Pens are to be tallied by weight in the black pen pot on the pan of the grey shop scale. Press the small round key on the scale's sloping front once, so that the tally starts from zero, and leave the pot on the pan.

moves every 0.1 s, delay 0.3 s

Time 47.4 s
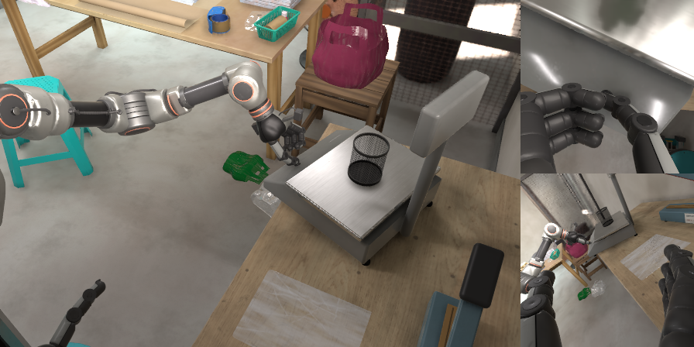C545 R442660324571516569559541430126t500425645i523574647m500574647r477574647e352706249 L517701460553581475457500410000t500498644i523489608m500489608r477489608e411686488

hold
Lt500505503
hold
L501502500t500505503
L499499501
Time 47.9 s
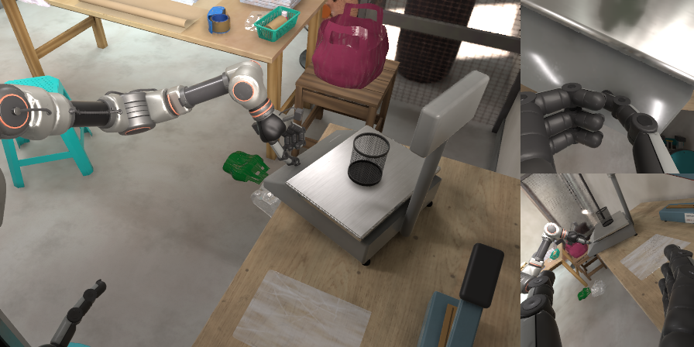C545 R443660324571516569559541430126t500425645i523574647m500574647r477574647e352706249 L517701460553581475457500410000t500498644i523489608m500489608r477489608e411685488

L497494503t500506503
L493487505
L488480508t500501500
L481474510t500498499
L475471510t500497498e488492513
L471472508e485496511
L468475505t500498499e483497511
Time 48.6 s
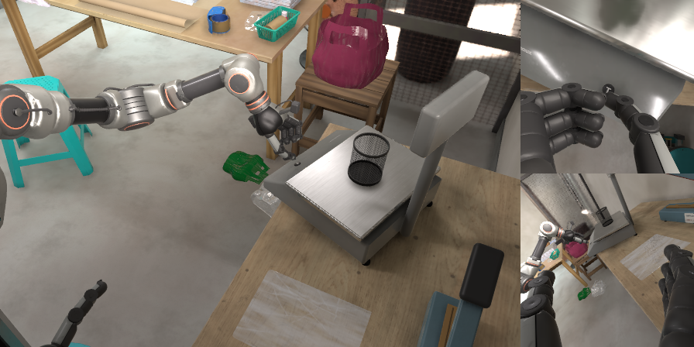C545 R443660324571516569559541430126t500425645i523574647m500574647r477574647e352706249 L514696463553581475457500410000t500503647i523489608m500489608r477489608e409683492

L469479504500500501500e484498509
L472484502
L478489501
L484493500
L491497500
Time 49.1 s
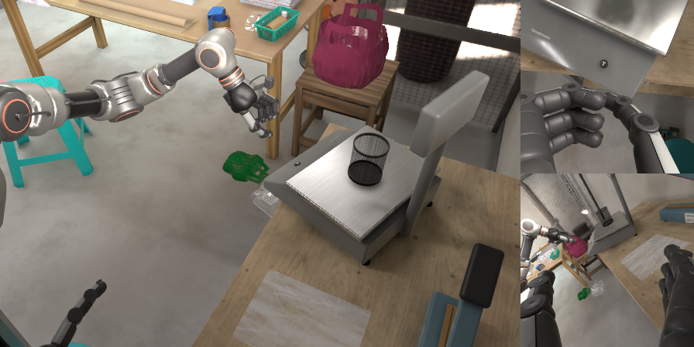C545 R443660324571516569559541430126t500425645i523574647m500574647r477574647e352706249 L498681467553581476457500409000t500500645i523489608m500489608r477489608e400680498

hold
L500500500
hold
hold
Lt500506502i500499505m500499505r500499505
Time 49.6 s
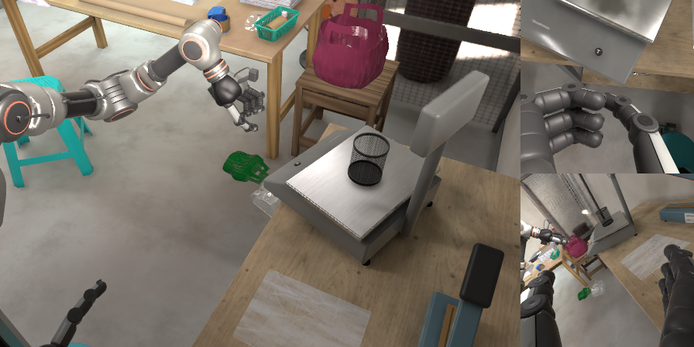C545 R443660324571516569559541430126t500425645i523574647m500574647r477574647e352706249 L491678467552582475457500410000t500500645i523489608m500489608r477489608e397681499

Lt500527507i500487525m500487525r500487525
Lt500553506i500461538m500461538r500461538
Lt500564500i500444531m500444531r500444531
Li500450514m500451514r500450514
Lt500535492
Lm500489498
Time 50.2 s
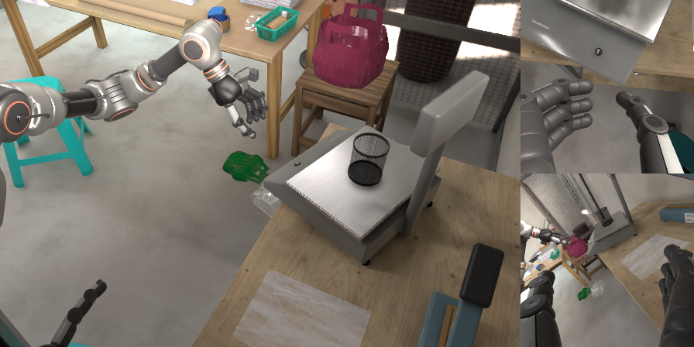C545 R443660324571516569559541430126t500425645i523574647m500574647r477574647e352706249 L491678467552582475457500410047t500530653i523466641m500466641r477466641e397681499

Lm500496499
hold
hold
hold
hold
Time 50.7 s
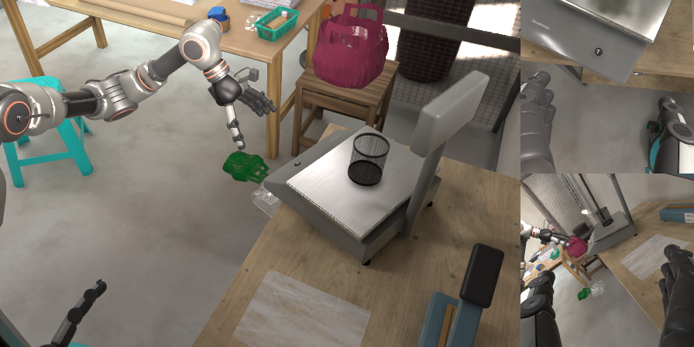C545 R443660324571516569559541430126t500425645i523574647m500574647r477574647e352706249 L491678467552582475457500410126t500574646i523426647m500427647r477426647e397681499

hold
hold
hold
hold
hold
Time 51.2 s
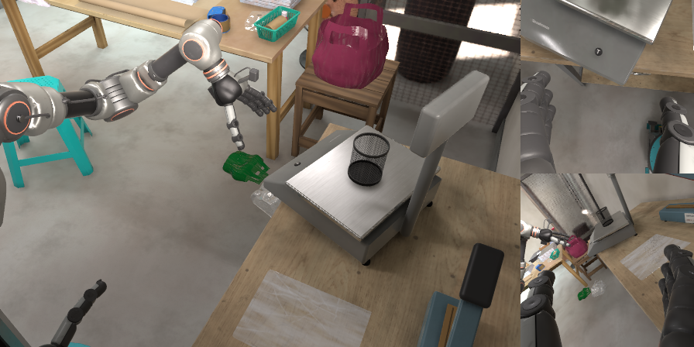C545 R443660324571516569559541430126t500425645i523574647m500574647r477574647e352706249 L491678467552582475457500410126t500575645i523426647m500426646r477426647e397681499

hold
hold
hold
hold
hold
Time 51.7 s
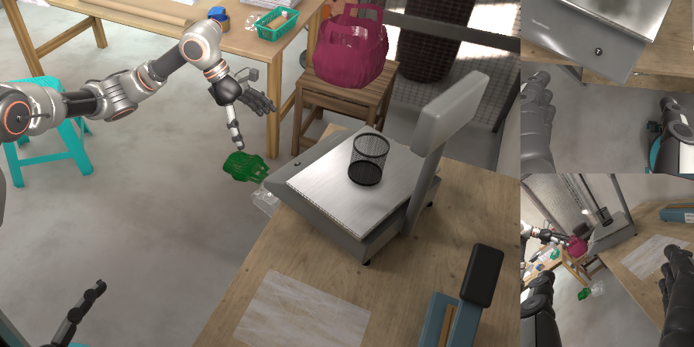C545 R443660324571516569559541430126t500425645i523574647m500574647r477574647e352706249 L491678467552582475457500410126t500575645i523426647m500426646r477426647e397681499

done
